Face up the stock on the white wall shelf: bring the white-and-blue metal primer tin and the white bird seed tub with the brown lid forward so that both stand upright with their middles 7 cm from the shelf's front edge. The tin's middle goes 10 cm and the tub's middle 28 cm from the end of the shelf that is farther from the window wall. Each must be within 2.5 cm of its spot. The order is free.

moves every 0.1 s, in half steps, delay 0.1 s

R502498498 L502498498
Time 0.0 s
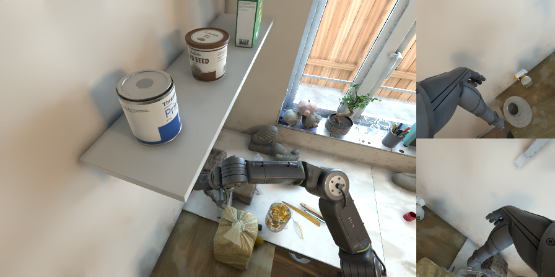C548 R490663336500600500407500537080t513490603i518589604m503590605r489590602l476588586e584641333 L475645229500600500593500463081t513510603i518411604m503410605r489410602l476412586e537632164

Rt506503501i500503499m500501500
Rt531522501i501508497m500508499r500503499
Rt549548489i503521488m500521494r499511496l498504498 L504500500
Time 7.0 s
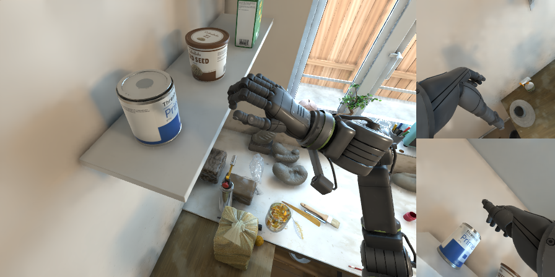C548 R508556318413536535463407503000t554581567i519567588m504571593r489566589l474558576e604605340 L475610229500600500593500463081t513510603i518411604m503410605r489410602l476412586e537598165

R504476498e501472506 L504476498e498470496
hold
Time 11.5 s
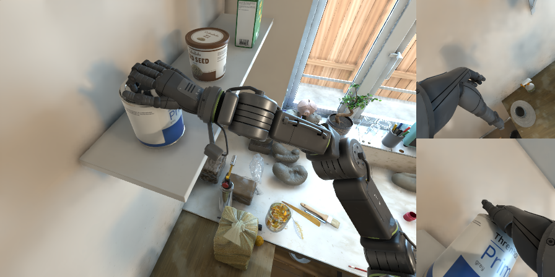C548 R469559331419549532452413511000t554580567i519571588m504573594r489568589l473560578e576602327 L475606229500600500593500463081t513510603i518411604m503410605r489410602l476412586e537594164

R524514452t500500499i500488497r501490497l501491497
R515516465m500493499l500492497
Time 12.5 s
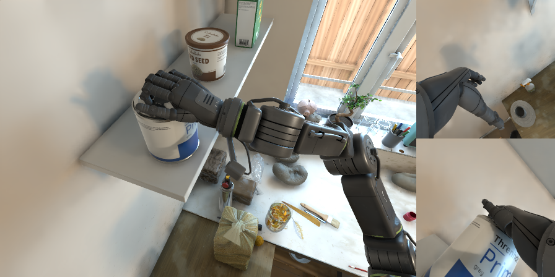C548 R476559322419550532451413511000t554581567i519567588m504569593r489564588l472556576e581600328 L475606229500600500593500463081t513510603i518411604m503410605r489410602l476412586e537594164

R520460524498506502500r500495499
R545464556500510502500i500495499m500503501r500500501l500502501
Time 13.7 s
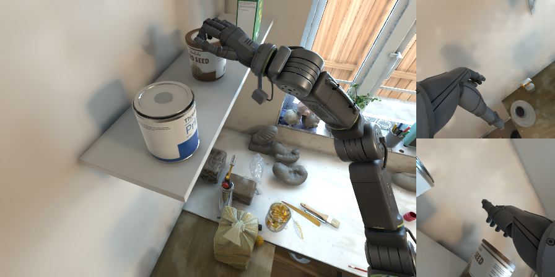C548 R498555369429550550456413524000t554580567i520568588m504570593r489566589l473558577e595604341 L475606229500600500593500463081t513510603i518411604m503410605r489410602l476412586e537594164

R522502586500512500500
R515502560502510500500
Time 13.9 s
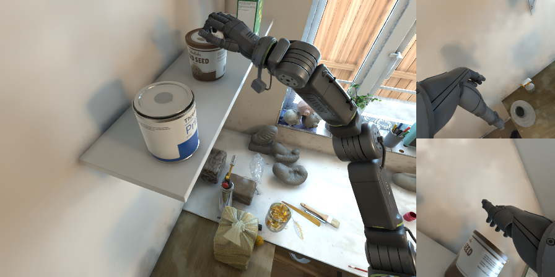C548 R501555379432550553457414526000t554580567i520568588m504570593r489566589l473558577e595605342 L475606229500600500593500463081t513510603i518411604m503410605r489410602l476412586e537594164

R511500539
hold
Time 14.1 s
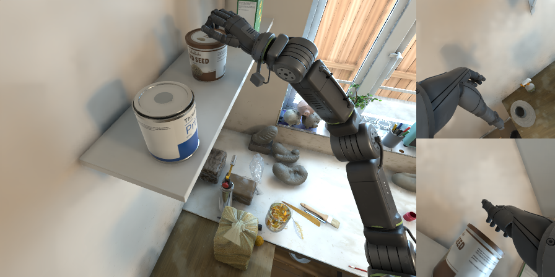C548 R502555384433550555457414527000t554580567i520568588m504570593r489566589l473558577e594606342 L475606229500600500593500463081t513510603i518411604m503410605r489410602l476412586e537594164

R506498505
hold
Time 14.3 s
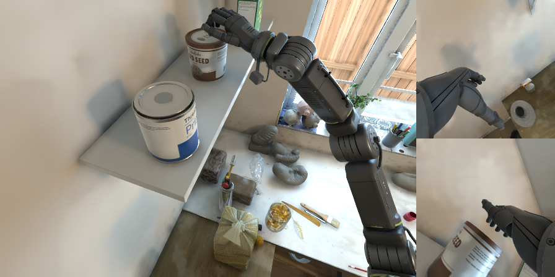C548 R502555386433550556458413527000t554580567i520568588m504570593r489566589l473558577e594606342 L475606229500600500593500463081t513510603i518411604m503410605r489410602l476412586e537594164

hold
hold
R498500500
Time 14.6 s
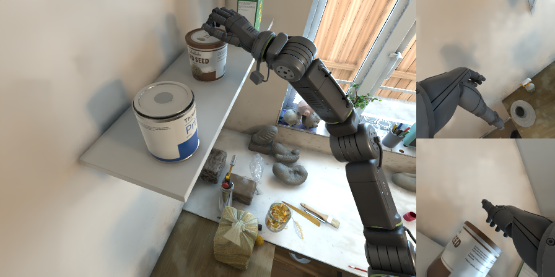C548 R502555386433550556458413526000t554580567i520568588m504570593r489566589l473558577e594606342 L475606229500600500593500463081t513510603i518411604m503410605r489410602l476412586e537594164

R493500505
R485504511
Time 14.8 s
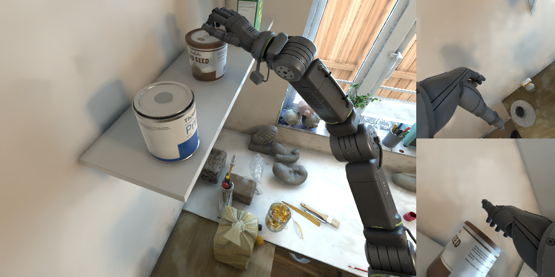C548 R502555386433550556458413526000t554580567i520568588m504570593r489566589l473558577e593606342 L475606229500600500593500463081t513510603i518411604m503410605r489410602l476412586e537594164

R476506518
R472514522
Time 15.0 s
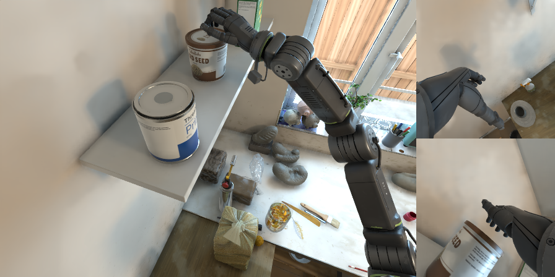C548 R501556387433550556458413527000t554580567i520568588m504570593r489566589l473558577e592606341 L475606229500600500593500463081t513510603i518411604m503410605r489410602l476412586e537594164

R472522522
R478528516
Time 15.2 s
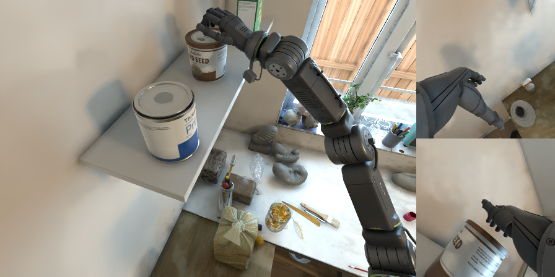C548 R498556389433550556457413527000t554580567i520568588m504570593r489566589l473558577e589606340 L475606229500600500593500463081t513510603i518411604m503410605r489410602l476412586e537594164

R489528509
R498522502
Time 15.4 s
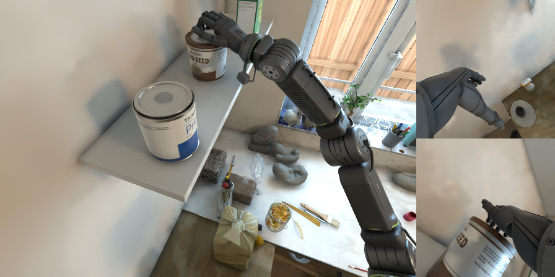C548 R496559391434550556457413527000t554580567i520568588m504570593r489566589l473558577e587607340 L475606229500600500593500463081t513510603i518411604m503410605r489410602l476412586e537594164

R504516498
Rt499501500
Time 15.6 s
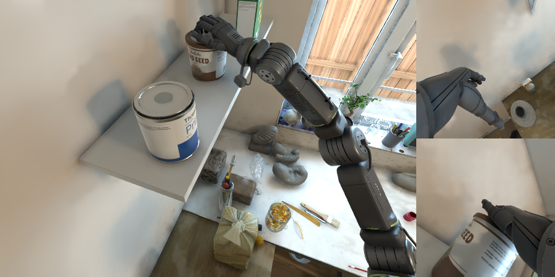C548 R495561392433550556458413526000t554580567i520568588m504570593r489566589l473558577e588609342 L475606229500600500593500463081t513510603i518411604m503410605r489410602l476412586e537594164

hold
R500506502i500498500
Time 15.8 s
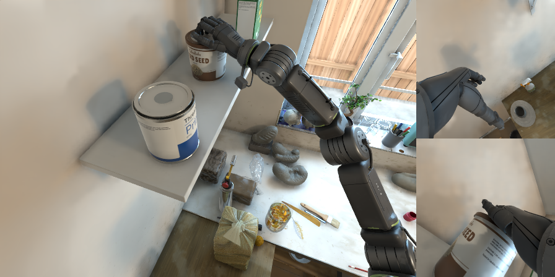C548 R495562391433549556458413526000t554580567i520569588m504571593r489567589l473558577e588609342 L475606229500600500593500463081t513510603i518411604m503410605r489410602l476412586e537594164

hold
Ri500497500r501498500l500498500
Rt500500501
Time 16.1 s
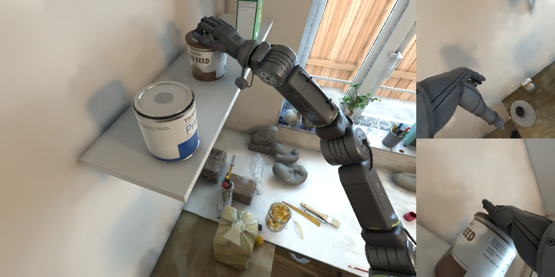C548 R495562391433549556458413526000t554581567i519569588m504571593r489567589l473559577e588609342 L475606229500600500593500463081t513510603i518411604m503410605r489410602l476412586e537594164

R498506498i500496500m500499501r501497500
R499506492l500498499
R498506480t501499500r500497499e510496501
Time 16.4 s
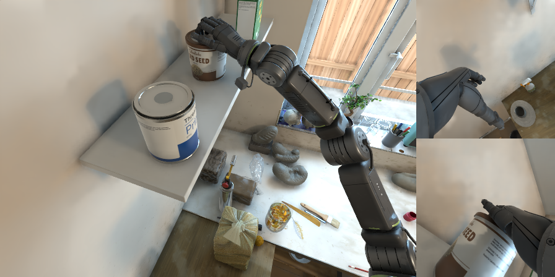C548 R495562391433549556458413526000t555580567i519569588m504571593r489567589l473559577e588609342 L475606229500600500593500463081t513510603i518411604m503410605r489410602l476412586e537594164

R497506468i500495499l501497499
R496506453t501500500r500496499
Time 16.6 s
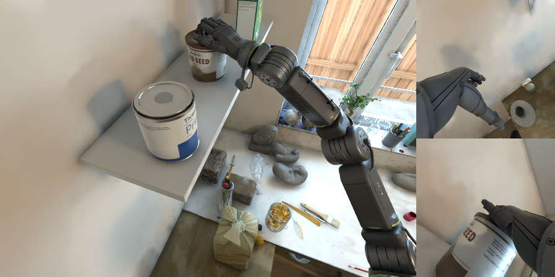C548 R495562389433549556458413526000t554580567i519569589m504571594r489567589l473558576e589609342 L475606229500600500593500463081t513510603i518411604m503410605r489410602l476412586e537594164

R495506441t499500500m500498499
R494506433i500494499
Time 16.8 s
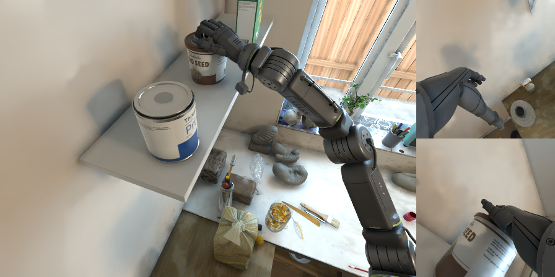C548 R495562385433549556458413526000t555580567i519569588m504571594r489567589l473558576e590608343 L475606229500600500593500463081t513510603i518411604m503410605r489410602l476412586e537594164

R492508431t499500500
R492508429
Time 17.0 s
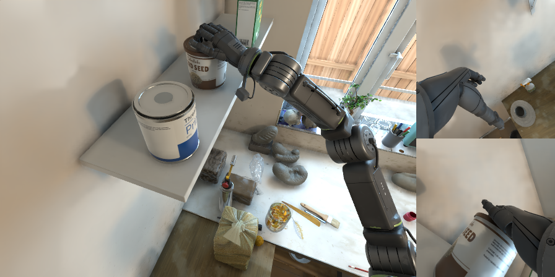C548 R495561379433549556458413526000t554580567i519569588m504571593r489566589l473558576e592608343 L475606229500600500593500463081t513510603i518411604m503410605r489410602l476412586e537594164

R492508431t500500499e505488492
R492508437m501499500
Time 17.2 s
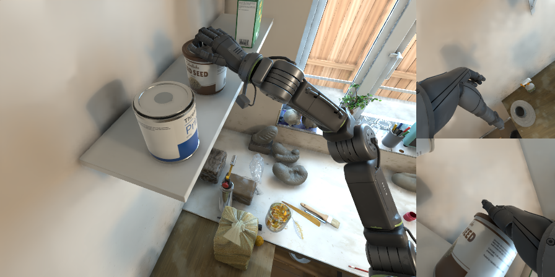C548 R494561373433549556458413526000t554580567i519569588m504570593r489566589l473558576e592607343 L475606229500600500593500463081t513510603i518411604m503410605r489410602l476412586e537594164

R491508447i500494498r499496499
R493508461
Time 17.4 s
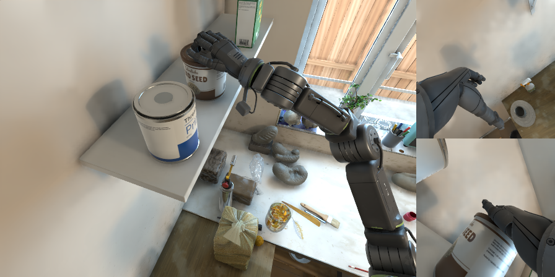C548 R494561368433549556458413526000t554580567i519569588m504570593r489566589l473558576e593606342 L475606229500600500593500463081t513510603i518411604m503410605r489410602l476412586e537594164

R494508473t500500501
Ri500494499
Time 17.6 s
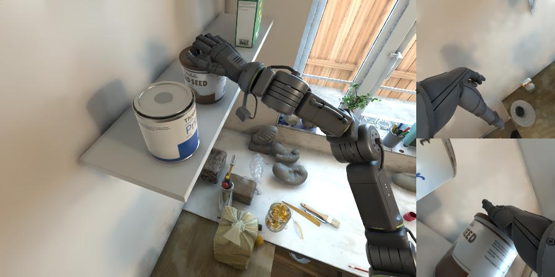C548 R493561364433549556458413526000t554580566i519568588m505570593r488566589l474557576e593606341 L475606229500600500593500463081t513510603i518411604m503410605r489410602l476412586e537594164

hold
Rm499500500r501496499
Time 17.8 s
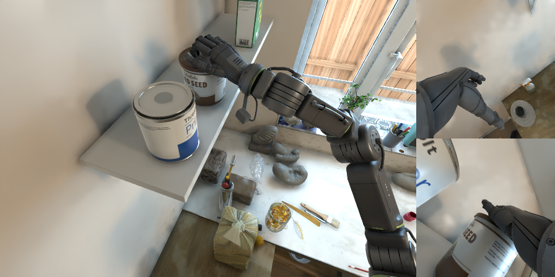C548 R493561363433549556458413526000t554580567i519568588m505570593r488566589l474557576e593605341 L475606229500600500593500463081t513510603i518411604m503410605r489410602l476412586e537594164

Rl500498500
hold
R496506500t500500499i500493499r501496500
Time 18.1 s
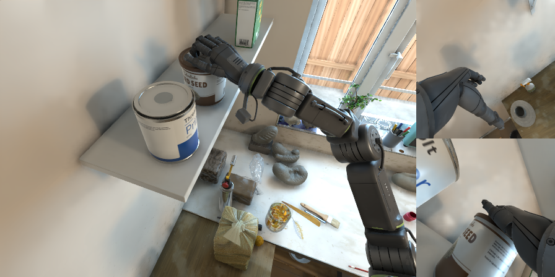C548 R493561363433549556458413526000t554580567i519568588m504570593r489566588l474557576e593605341 L475606229500600500593500463081t513510603i518411604m503410605r489410602l476412586e537594164

R496498500
R500486498r501497500
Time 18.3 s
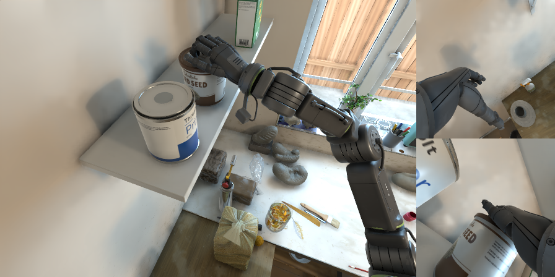C548 R493561363433549556458413526000t554580567i519568588m504570593r489565589l474557576e593605341 L475606229500600500593500463081t513510603i518411604m503410605r489410602l476412586e537594164

R513470493
R531456485502500502500i500496500r500501500l500501500
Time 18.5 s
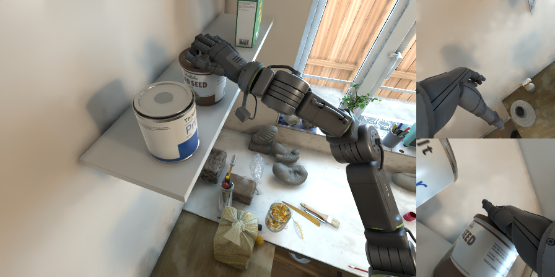C548 R493560364434550556458413527000t554580566i519564587m504570593r489563589l474556576e592605340 L475606229500600500593500463081t513510603i518411604m503410605r489410602l476412586e537594164

R567458474504500504500t500500501i500502501r499502500l500502500
R598472463505500507500i500505501r499503500e570498524
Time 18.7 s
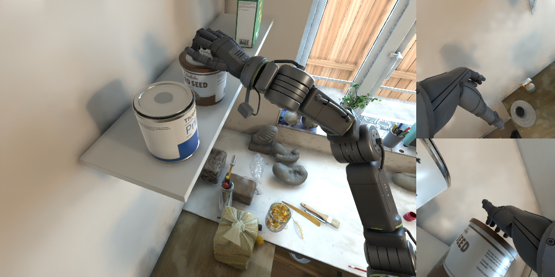C548 R495557362433549556458413526000t554580566i519562587m504570593r489563589l474556576e592604339 L474606229500600500593500463081t513510603i518411604m503410605r489410602l476412586e537594164

R616486458507500507500i500505501e584508532
R614494460508500505500e580514531
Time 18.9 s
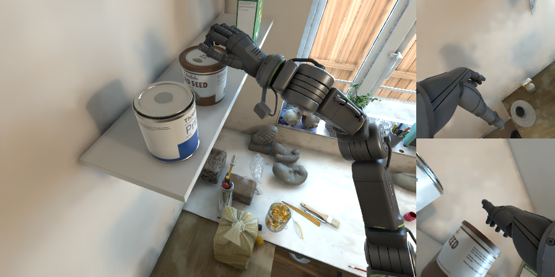C548 R503554359432546557460412524000t554580567i519565588m504570593r489565589l474557576e598603341 L475606229500600500593500463081t513510603i518411604m503410605r489410602l476412586e537594164

R597500467506500505500i500502500e564516526
R575500471504500502500e544518522
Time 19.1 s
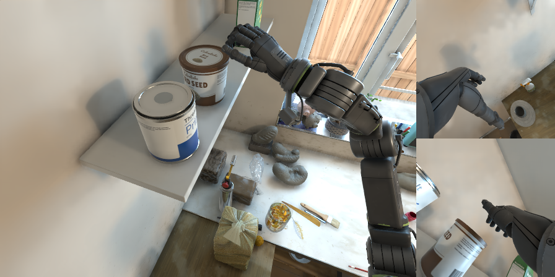C548 R514554356431544558462410522000t554580567i519567588m504570593r489566588l474558576e605604343 L476606229500600500593500463081t513510603i518411604m503410605r489410602l476412586e537594164

R550500476e525516516
R534500483502498500500e511514511
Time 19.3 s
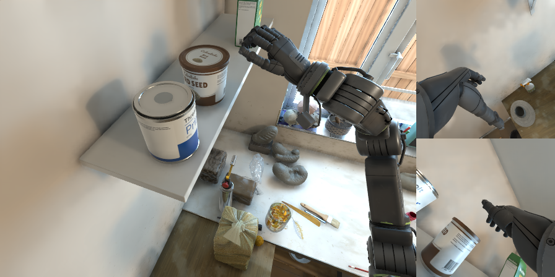C548 R520554353431542559463410521000t554580567i519568588m504570593r489566588l474558576e611607346 L475606229500600500593500463081t513510603i518411604m503410605r489410602l476412586e537594164

R521498490e505510507
hold
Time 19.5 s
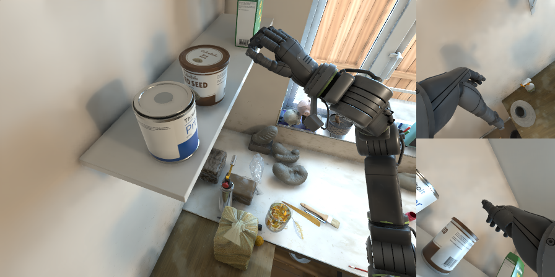C548 R522554352431542559463410520000t554580567i519568588m504570593r489566588l474558576e611607347 L475606229500600500593500463081t513510603i518411604m503410605r489410602l476412586e537594164

R508498497
hold
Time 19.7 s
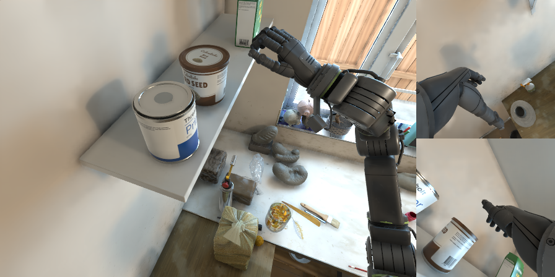C548 R523554352430542558462410520000t554580567i519568588m504570593r489566588l474558576e612608347 L475606229500600500593500463081t513510603i518411604m503410605r489410602l476412586e537594164

hold
hold
hold
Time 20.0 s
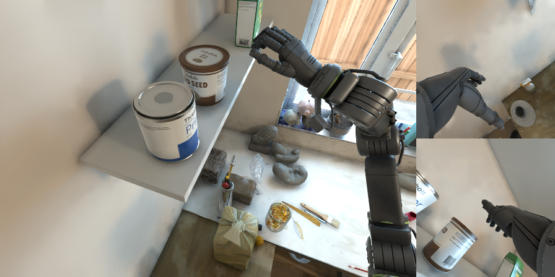C548 R523554352430542558462410520000t554580567i519568588m504570593r489566588l474558576e612608347 L475606229500600500593500463081t513510603i518411604m503410605r489410602l476412586e537594164

hold
hold
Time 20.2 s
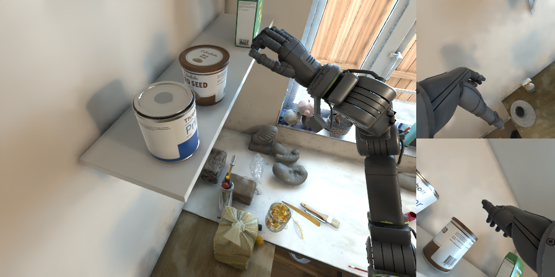C548 R523554352430542558462410520000t554580567i519568588m504570593r489566588l474558576e612608347 L475606229500600500593500463081t513510603i518411604m503410605r489410602l476412586e537594164

hold
hold
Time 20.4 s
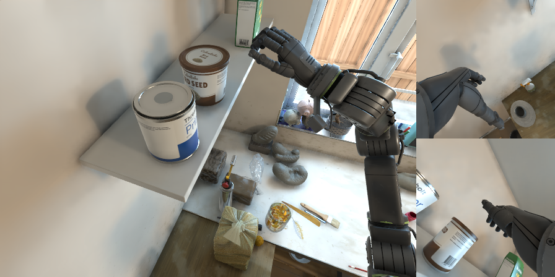C548 R523554352430542558462410520000t554580567i519568588m504570593r489566588l474558576e612608347 L475606229500600500593500463081t513510603i518411604m503410605r489410602l476412586e537594164

hold
hold
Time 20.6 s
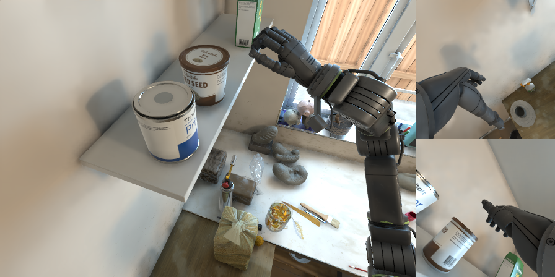C548 R523554352430542558462410520000t554580567i519568588m504570593r489566588l474558576e612608347 L475606229500600500593500463081t513510603i518411604m503410605r489410602l476412586e537594164

hold
hold
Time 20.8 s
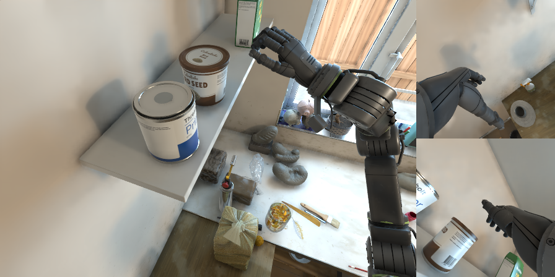C548 R523554352430542558462410520000t554580567i519568588m504570593r489566588l474558576e612608347 L475606229500600500593500463081t513510603i518411604m503410605r489410602l476412586e537594164

hold
hold
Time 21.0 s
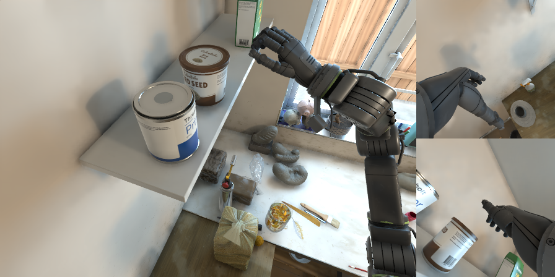C548 R523554352430542558462410520000t554580567i519568588m504570593r489566588l474558576e612608347 L475606229500600500593500463081t513510603i518411604m503410605r489410602l476412586e537594164

done
